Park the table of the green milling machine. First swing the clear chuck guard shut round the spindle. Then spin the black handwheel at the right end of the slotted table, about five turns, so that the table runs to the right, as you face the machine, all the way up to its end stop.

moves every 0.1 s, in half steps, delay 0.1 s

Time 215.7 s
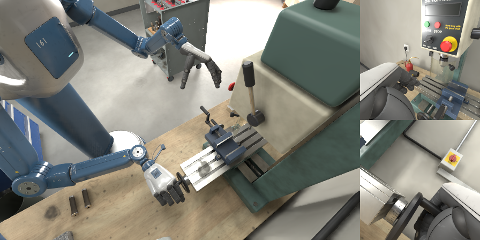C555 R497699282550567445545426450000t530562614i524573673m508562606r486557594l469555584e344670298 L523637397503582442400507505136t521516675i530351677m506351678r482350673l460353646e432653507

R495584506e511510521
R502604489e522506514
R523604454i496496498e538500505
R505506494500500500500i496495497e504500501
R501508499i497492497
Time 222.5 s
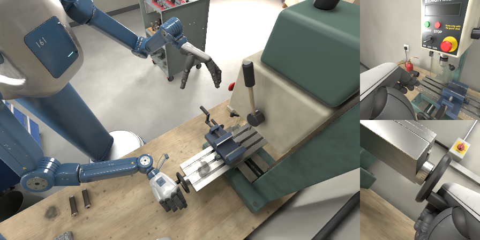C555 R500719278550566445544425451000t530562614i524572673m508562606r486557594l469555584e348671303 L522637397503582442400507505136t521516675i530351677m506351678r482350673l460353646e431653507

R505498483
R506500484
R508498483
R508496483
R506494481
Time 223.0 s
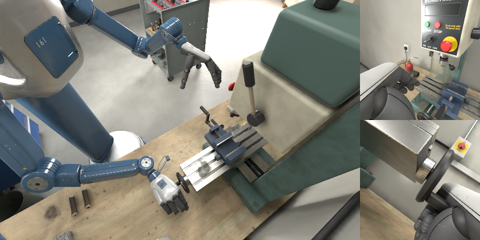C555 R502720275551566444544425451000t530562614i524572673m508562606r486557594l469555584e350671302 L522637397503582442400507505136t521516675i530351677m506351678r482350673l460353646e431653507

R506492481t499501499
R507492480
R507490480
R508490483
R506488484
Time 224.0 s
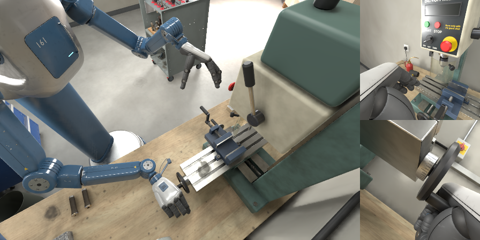C555 R504719272552563442543422454000t530563614i524572673m508562606r486557594l469555584e352670301 L523637397503582442400507505136t521516675i530351677m506351678r482350673l460353646e431653507

R518482465
R514460470e512486475
R509434478e503484470
R504414490t501500500e494486471
R495408506e489490476
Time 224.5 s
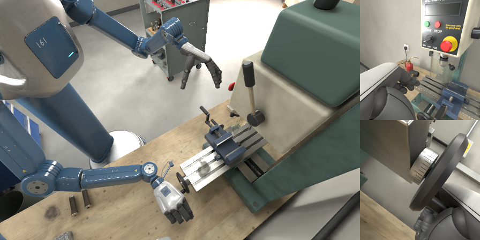C555 R507714266551564443543423453000t530564613i524572673m508562606r486557594l469555584e354668298 L523637397503582442400507505136t521516675i530351677m506351678r482350673l460353646e431653507

R488410513e491492481
R483422525
R478438534t499500500
R470452548
R467464551
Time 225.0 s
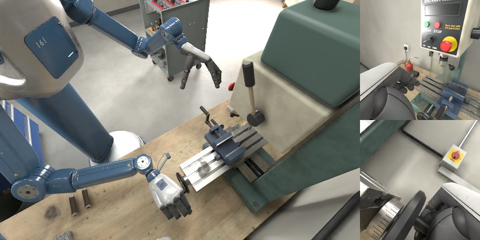C555 R504695270551565444544424452000t531563615i524572673m508562606r486557594l469555584e348667294 L523637397503582442400507505136t521516675i530351677m506351678r482350673l460353646e431653507

R470488548
R474512544t500498499
R474540541e493512520
R472566545t500497499e490516526
R468586547m500497501e489520533
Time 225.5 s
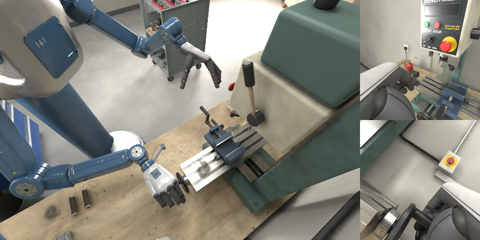C555 R497695281550567446545426450000t530563614i524573673m508565604r486557594l469555584e343670298 L522637397503582442400507505136t521516675i530351677m506351678r482350673l460353646e431653507

R472582542m500498500e492518539
R479576529t500501500m500499500e499512531
R489578512i496498499
R508564483i496497498
R526548453
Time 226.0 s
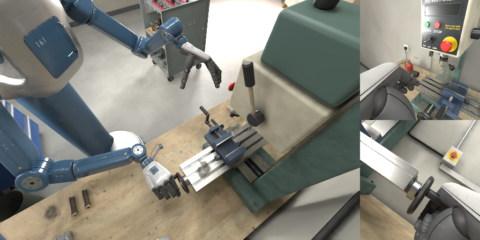C555 R493715289550566445544425450000t530563614i524573673m509562606r486557594l469555584e342673305 L522637397503582442400507505136t521516675i530351677m506351678r482350673l460353646e431653507

R542524427
R548510414i495500500
R547502416
R542498424
R530478443e534482474 L496496502
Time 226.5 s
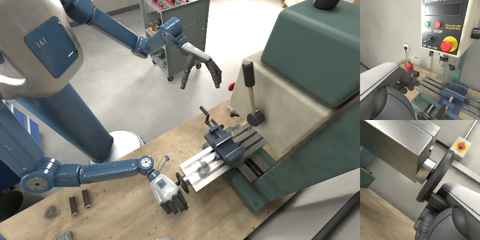C555 R502720274550566444544425451000t530563614i524573673m509562606r486557594l469555584e350670301 L523637397503582442400507505136t521516675i530351677m506351678r482350673l460353646e431653507

R519454461
R509432478
R502412491
R494406503
R488412513e489490479
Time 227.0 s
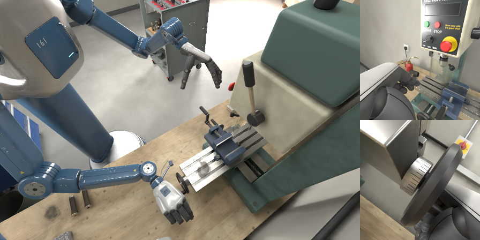C555 R507710266551565443544424452000t530563614i524573673m509562606r486557594l469555584e352667296 L523637396503582442400507505136t521516675i530351677m506351678r482350673l460353646e431653507

R483424525e489492485
R478436534
R470450548t500501498
R467464554
R470488548
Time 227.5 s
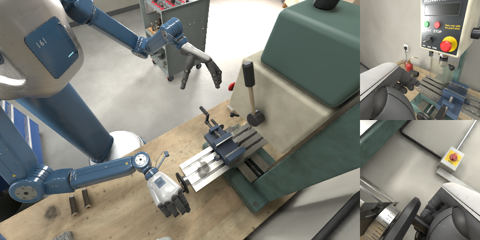C555 R502693272551565444544424452000t530562615i524573673m509562606r486557594l469555584e347667293 L523637396502582443400507505136t521516675i530351677m506351678r482350673l460353646e431653507

R474512544
R475540542t500498499
R472566545t500497500e491516527 L500500500
R468586547m500498501e490518532
R472582542m500499501e493518534 L500498500
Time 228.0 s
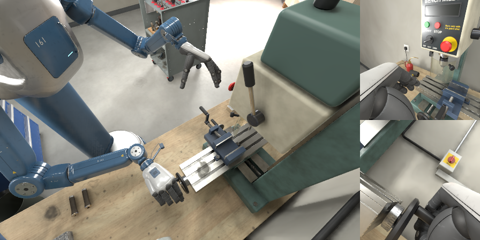C555 R496698283550568446545426450000t530563614i524573673m509563605r486557594l469555584e342669297 L522637397503582442400507505136t521516675i530351677m506351678r482350673l460353646e431653507

R480578531m500499500
R489578512m500499501
R508564483i496498498
R525548452t500501500
R542524427i496498498
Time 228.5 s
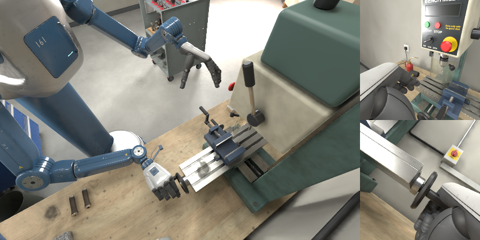C555 R493716288550566445544425451000t530562614i524572673m509562606r486557594l469555584e342673304 L522637397503582442400507505136t521516675i530351677m506351678r482350673l460353646e431653507

R548508414i495500500
R547500416e549478469
R540498426
R531478442i495500499
R519456461
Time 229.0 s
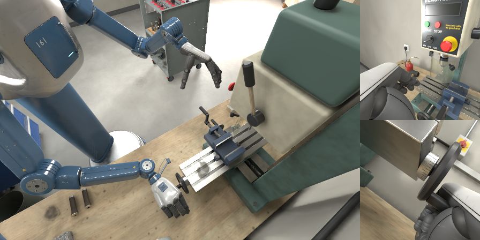C555 R504720270551565444544424452000t530563614i524572673m509562606r486557594l469555584e352669299 L523637397503582442400507505136t521516675i530351677m506351678r482350673l460353646e431653507

R507432480
R502412491
R494406503
R489412515e490490478
R483422525e489492482 L499498501
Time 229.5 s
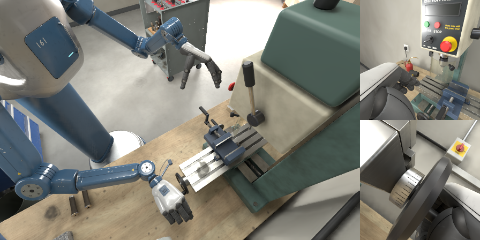C555 R506705266551565443544424452000t530562614i524573673m509562606r486557594l469555584e351667295 L522637397503582442400507505136t521516675i530351677m506351678r482350673l460353646e431653507

R476436535t501500499
R470450548
R466464553
R471488550
R475514545
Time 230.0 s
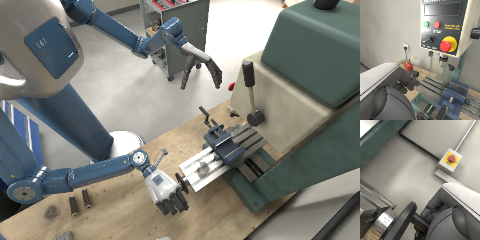C555 R500692274551566444544424451000t530564614i524573673m509562606r486557594l469555584e345667293 L523637396502582442400507505136t521516675i530351677m506351678r482350673l460353646e432653507

R475540542
R471566547t499498499e490516529
R470586548e489518533 L500500500
R472580542t499500500m500498500e493518534
R479576529m500499500
